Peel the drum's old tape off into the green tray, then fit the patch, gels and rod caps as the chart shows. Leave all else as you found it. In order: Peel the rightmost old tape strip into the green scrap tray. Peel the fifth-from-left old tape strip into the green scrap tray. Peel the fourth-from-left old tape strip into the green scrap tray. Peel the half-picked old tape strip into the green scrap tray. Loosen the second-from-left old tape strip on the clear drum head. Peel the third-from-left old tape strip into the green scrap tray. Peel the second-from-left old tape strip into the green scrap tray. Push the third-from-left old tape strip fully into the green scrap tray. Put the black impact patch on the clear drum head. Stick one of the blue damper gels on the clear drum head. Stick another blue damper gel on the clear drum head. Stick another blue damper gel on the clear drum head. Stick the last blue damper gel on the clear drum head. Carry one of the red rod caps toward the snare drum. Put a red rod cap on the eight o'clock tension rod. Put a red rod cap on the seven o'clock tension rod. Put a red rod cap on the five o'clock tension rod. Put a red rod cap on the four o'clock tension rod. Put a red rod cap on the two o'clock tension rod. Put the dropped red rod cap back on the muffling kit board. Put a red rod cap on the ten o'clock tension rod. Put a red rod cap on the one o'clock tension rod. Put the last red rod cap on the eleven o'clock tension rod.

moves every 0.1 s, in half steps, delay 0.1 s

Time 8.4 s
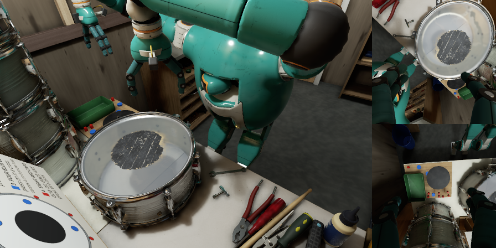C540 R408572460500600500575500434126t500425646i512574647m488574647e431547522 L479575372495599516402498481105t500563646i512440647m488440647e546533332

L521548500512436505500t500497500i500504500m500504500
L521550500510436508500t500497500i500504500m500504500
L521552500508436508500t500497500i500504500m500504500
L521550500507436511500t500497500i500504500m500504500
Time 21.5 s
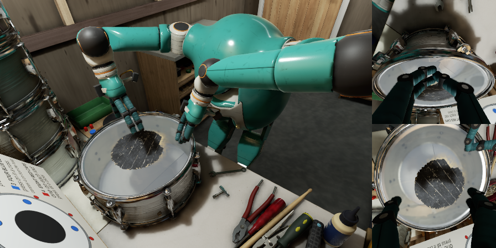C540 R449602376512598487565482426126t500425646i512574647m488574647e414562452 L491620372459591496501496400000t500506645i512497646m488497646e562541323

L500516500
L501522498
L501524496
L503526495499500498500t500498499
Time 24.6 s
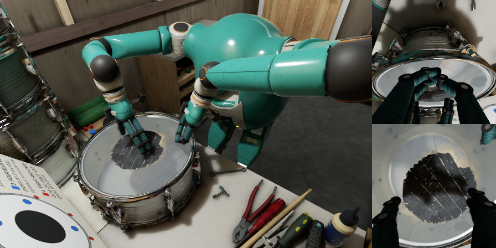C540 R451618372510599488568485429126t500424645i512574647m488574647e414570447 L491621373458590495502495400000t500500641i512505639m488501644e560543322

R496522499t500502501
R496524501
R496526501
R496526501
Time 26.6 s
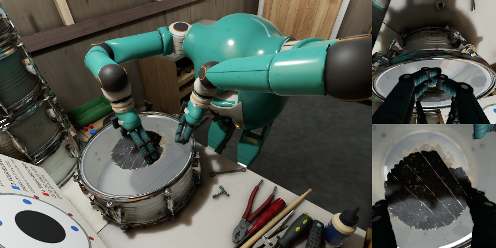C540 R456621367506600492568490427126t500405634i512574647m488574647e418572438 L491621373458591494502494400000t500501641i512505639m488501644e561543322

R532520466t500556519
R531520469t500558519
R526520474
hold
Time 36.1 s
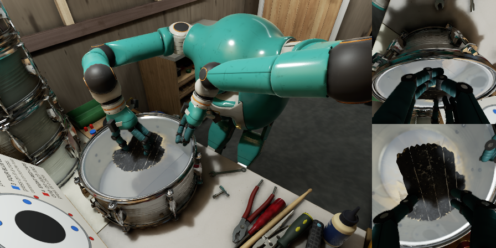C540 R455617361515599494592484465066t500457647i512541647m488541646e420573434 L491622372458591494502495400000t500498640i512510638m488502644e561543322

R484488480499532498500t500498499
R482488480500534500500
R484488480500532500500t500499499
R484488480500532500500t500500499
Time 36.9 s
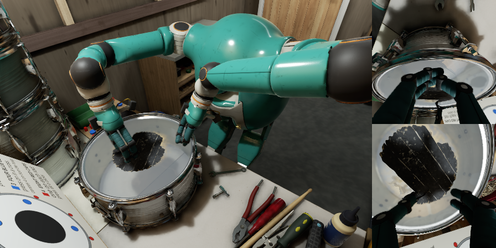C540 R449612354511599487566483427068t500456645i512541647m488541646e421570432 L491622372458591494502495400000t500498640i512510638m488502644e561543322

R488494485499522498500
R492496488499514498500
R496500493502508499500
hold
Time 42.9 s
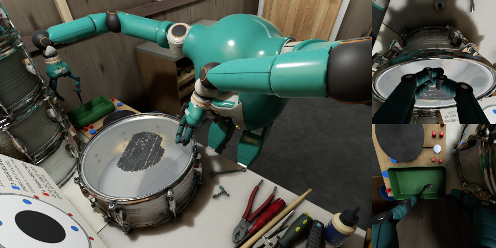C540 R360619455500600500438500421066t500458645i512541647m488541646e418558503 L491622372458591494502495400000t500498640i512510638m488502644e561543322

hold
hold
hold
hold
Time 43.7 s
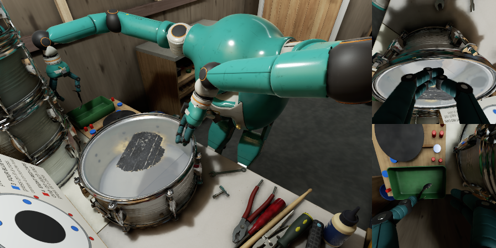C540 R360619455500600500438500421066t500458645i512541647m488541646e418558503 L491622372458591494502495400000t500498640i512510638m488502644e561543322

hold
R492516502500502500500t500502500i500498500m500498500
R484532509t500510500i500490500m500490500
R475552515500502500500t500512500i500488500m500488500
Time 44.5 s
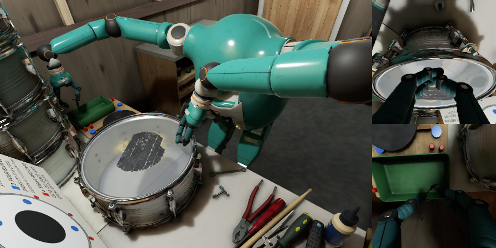C540 R354634460500600500436500423040t500471645i512528646m488528646e416563501 L491622372458591494502495400000t500498640i512510638m488502644e561543322

R507546511505502496500t500517495i500486497m500487497
R516540514507500494500t500499500i500500501m500500501
R521538517509500493500t500493502i500504501
R524536518509500493500
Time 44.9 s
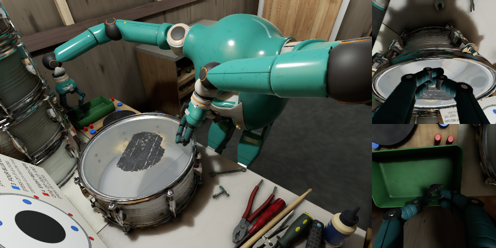C540 R357643463503600504436505423026t500479643i512522646m488522646e415566501 L491622372458591494502495400000t500498640i512510638m488502644e561543322

R522536519509500493500
R517536516509500493500i500502500m500501500
R513534509507500494500
R505534505
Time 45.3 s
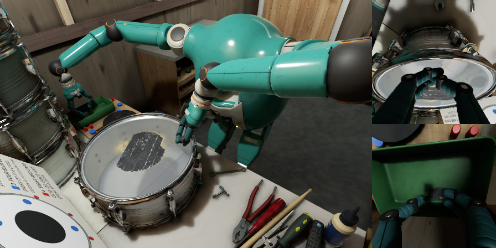C540 R362651467508599510436513424037t500472645i512527647m488527647e415568502 L491622372458591494502495400000t500498640i512510638m488502644e561543322

R500530500
R498518499
hold
Rt500499500
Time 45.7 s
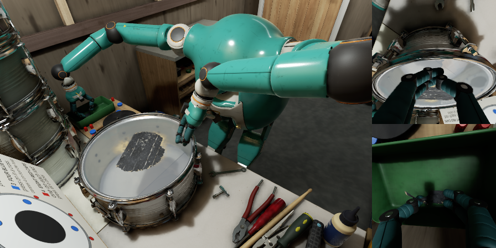C540 R362655468508599510436513424037t500472645i512526646m488526646e415570501 L491622372458591494502495400000t500498640i512510638m488502644e561543322

hold
Rt500495500i500506501m500506501
R500508500t500485500i500516501m500517500
R499510498t500477500i500528500m500529500
Rt500472499i500540497m500540497
Rt500468497i500548494m500548494
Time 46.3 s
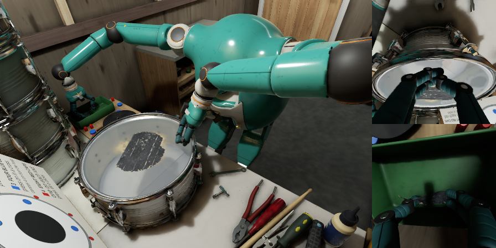C540 R362654468508599510436513424058t500459646i512534646m488534646e415570501 L491622372458591494502495400000t500498640i512510638m488502644e561543322

Rt500481499i500542492m500542492
R499514498t500492500i500530492m500529492
Rt500500501i500514495m500512495
Rt500499500i500492504m500506498
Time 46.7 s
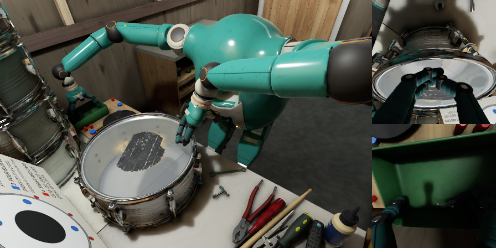C540 R362655468507599509436512424126t500434645i512582640m488580641e415569502 L491622372458591494502495400000t500498640i512510638m488502644e561543322

Rt500499500i500481508m500500501
R499508498t500503500i500485508m500494504
R499510498507500494500t500513501i500480508m500481507
R500510500510500491500t500525502i500472509m500471509
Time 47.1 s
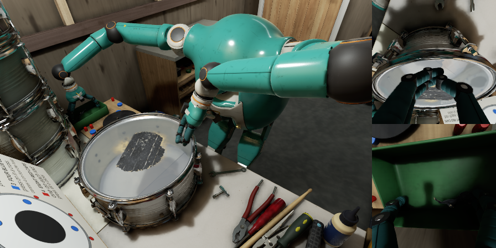C540 R362655467507599509436512424126t500435646i512580642m488581642e415570501 L491622372458591494502495400000t500498640i512510638m488502644e561543322

R503512503513498488500t500534499i500463508m500462508
R507514509515498486500t500527498m500467506
R509516510517500485500t500515499i500474504
R509518510519500485500t500467499i500507497m500509497
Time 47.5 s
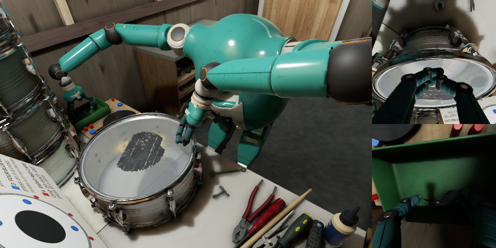C540 R361653467510599512437515424072t500468646i512558649m488556649e414571499 L491622372458590495502495400000t500498640i512510638m488502644e561543322

R508516508519500485500t500463500i500515496m500517496
R508514506519500485500i500517495m500520495
R502512501517498485500i500514496m500517496
R500512500515498488500i500512497m500515496
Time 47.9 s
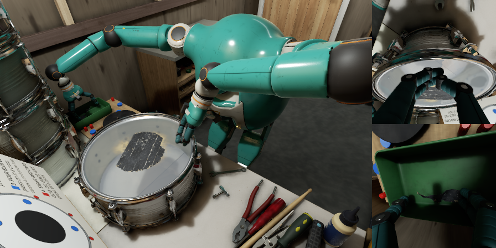C540 R363652469516597519437525426105t500438646i512560647m488559647e413573495 L491622372458590494502495400000t500498640i512510638m488502644e561543322

R499512498515500488500
R501510498515500486500m500510497
R502510499515500486500m500508498
R504512499515500488500i500502500m500506499
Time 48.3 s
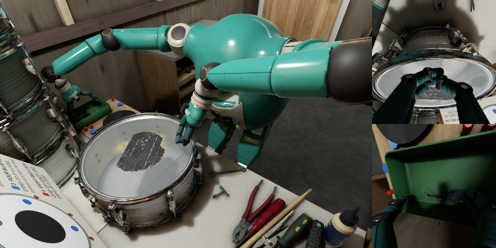C540 R363650469522594526439534428117t500435646i512569644m488568645e412575490 L491622372458590494502495400000t500498640i512510638m488502644e561543322

R504510499515498488500i500500501m500504500
R504510499515498486500i500498502m500502500
R504512499515500486500i500496503m500500501
R504510501515500486500i500494503m500499501
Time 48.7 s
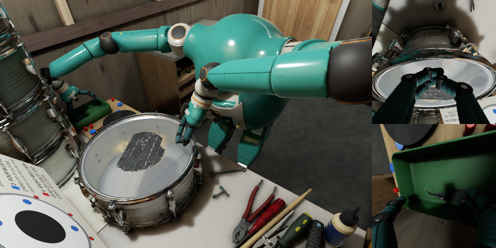C540 R363648469526591532441541430120t500434646i512572644m488571645e411577485 L491622372458591494502495400000t500498640i512510638m488502644e561543322

R504510501517498485500i500492503m500497502
R507510502517498487500i500490503m500496502
R507510504514498490500i500489503m500495502
R508510506i500490503m500496501
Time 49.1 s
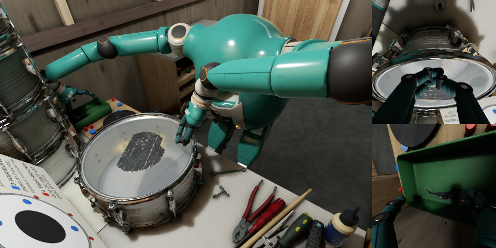C540 R363647469531588537443548433118t500434646i512570645m488569646e410579478 L491622372458591494502495400000t500498640i512510638m488502644e561543322

R508508506m500496501
R508506506i500500499m500496501
R505504505i500503499
R505504505m500497501
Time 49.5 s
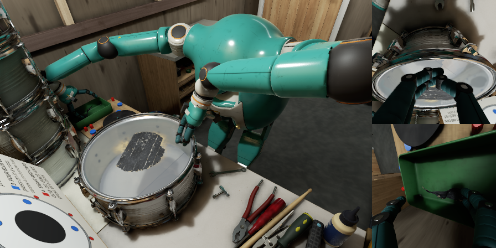C540 R364647470532586539444551434112t500434646i512561648m488566646e410579479 L491622372458591494502495400000t500498640i512510638m488502644e561543322

hold
hold
hold
hold
R499494498i500502499
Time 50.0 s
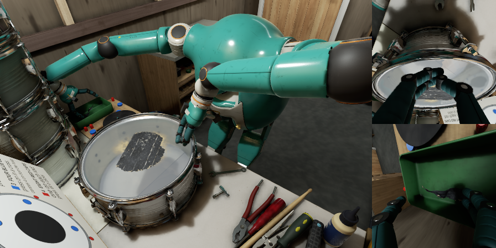C540 R365647471533586540445552435112t500435646i512563647m488564647e410579479 L491622372458591494502495400000t500498640i512510638m488502644e561543322

R500484500m500498500
R500470500i500501500m500500499
R499462498
R499466496m500502500
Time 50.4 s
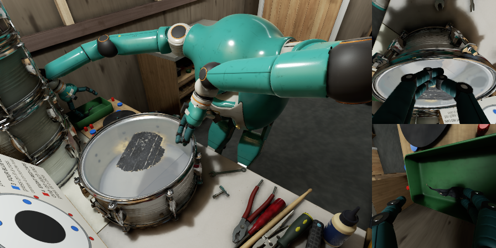C540 R365643471533585541445552435112t500435646i512565646m488563647e410577481 L491622372458591494502495400000t500498640i512510638m488502644e561543322

R499478498i500499500
R498490499
hold
hold
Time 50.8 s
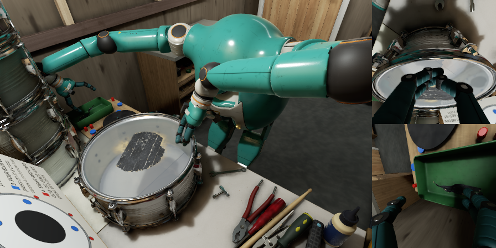C540 R365637471533585541445552435113t500435646i512564647m488565647e410574482 L491622372458591494502495400000t500498640i512510638m488502644e561543322

hold
R499494498495496504500
R499484498486490510500
R500472500476486517500
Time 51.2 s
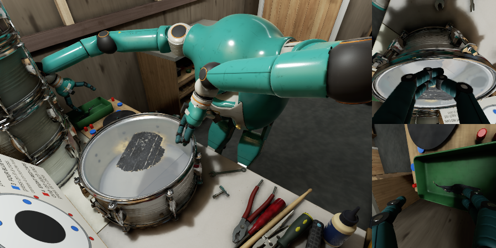C540 R365637471532586540445551433113t500435646i512564647m488565647e411573483 L491622372458591494502495400000t500498640i512510638m488502644e561543322

R503462497469480523500t500495500i500505500m500504500
R516446483465472524500t500491500i500510500m500509500
R532432466462464521500t500492500
R549426445466460513500t500495500m500505500
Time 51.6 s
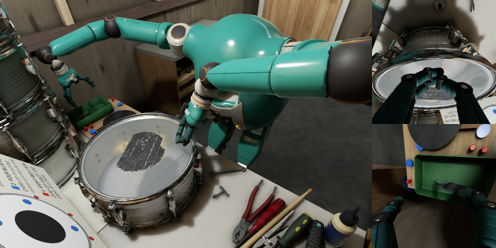C540 R366628469513596523451526417123t500430646i512570647m488569647e417561502 L491622372458591494502495400000t500498640i512510638m488502644e561543322

R561426429474456509500
R571438420478452504500
R577454417480450501500
R580470414484446500500
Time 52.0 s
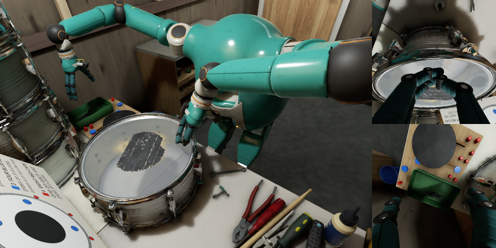C540 R380613455500600503481503402126t500425646i512574647m488574647e424551513 L491622372458591494502495400000t500498640i512510638m488502644e561543322

R584480413489440497500
R587488410491438496500
R589492409491438496500
R589492409490438494500e472514450
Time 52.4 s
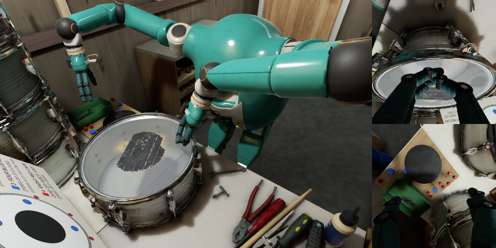C540 R398607436501600493525493403126t500425646i512574647m488574647e423552511 L491622372458591494502495400000t500498640i512510638m488502644e561543322

R590492407492438492500e468516436
R590496405492440492500
R588502405493448491500
R588504405496468495500
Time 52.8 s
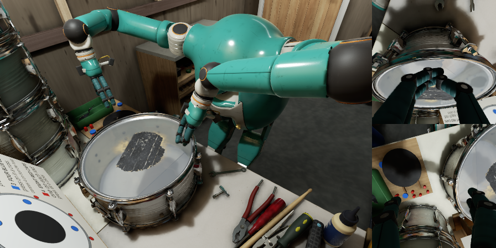C540 R419605416509599489565486426126t500425646i512574647m488574647e416556497 L491622372458591494502495400000t500498640i512510638m488502644e561543322

R590510405e480520396
R590514405e489516391
R588516405e498518387
R580516414e507516390
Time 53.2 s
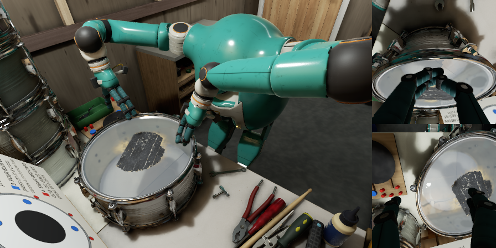C540 R439606396512599489575484436126t500425646i512574647m488574647e411561473 L491622372458591494502495400000t500498640i512510638m488502644e561543322

R569514425e512510409
R551512444
R533506462
R516506481
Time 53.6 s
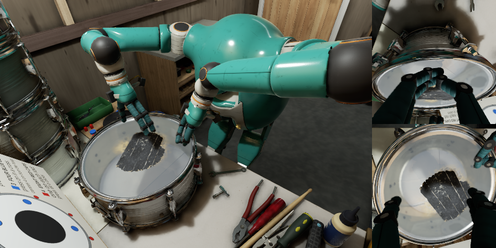C540 R455609380512599489575484436126t500425646i512574647m488574647e413563452 L491622372458591494502495400000t500498640i512510638m488502644e561543322

hold
hold
hold
R501510489499502498500
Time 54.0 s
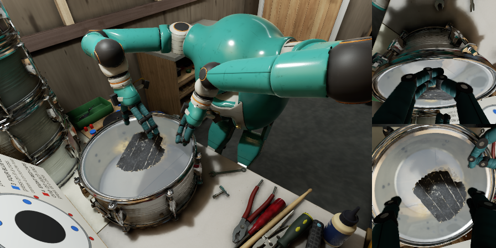C540 R457609378512599489575483436126t500425646i512574647m488574647e414564449 L491622372458591494502495400000t500498640i512510638m488502644e561543322

R504520484499504498500
R506528484500504500500
R506530484500504500500
R503528489
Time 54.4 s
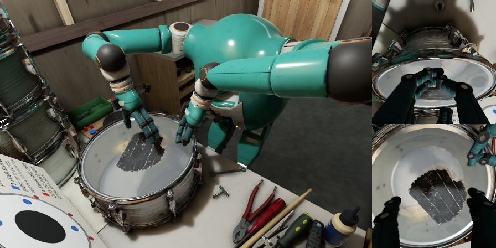C540 R458613375513598488573483434126t500425646i512574647m488574647e414566448 L491622372458591494502495400000t500498640i512510638m488502644e561543322

R500524494
R499522496
R499520496
R498518499
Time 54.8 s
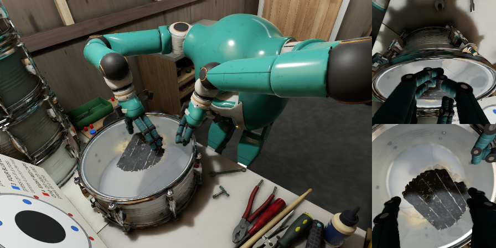C540 R459617374512598488573483433126t500424645i512574647m488574647e415568446 L491622372458591494502495400000t500498640i512510638m488502644e561543322

hold
Rt500502501
Rt500503501
hold
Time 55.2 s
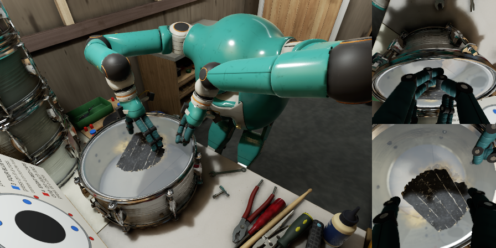C540 R459618374511599489573485433126t500424645i512574647m488574647e415568445 L491622372458591494502495400000t500498640i512510638m488502644e561543322

R496520499
R496524499
Rt500503501
R494526500t500504501
R494526500
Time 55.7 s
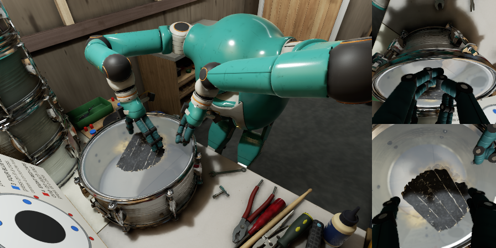C540 R459618374509599490573486433126t500423645i512574647m488574647e415568444 L491622372458590494502495400000t500498640i512510638m488502644e561543322

R494526502t500505502
R494526502
R496528499
R501528496t500506503
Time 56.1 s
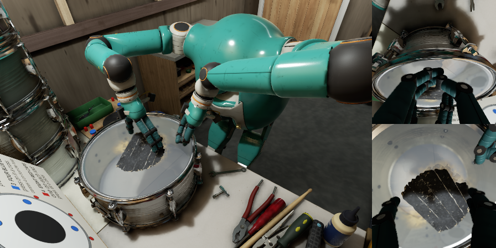C540 R459618374509599490573487433126t500423644i512574647m488574647e416568444 L491622372458591494502495400000t500498640i512510638m488502644e561543322

R506526490
R509526487t500508504
R510524485t500511505
R514524484t500515506
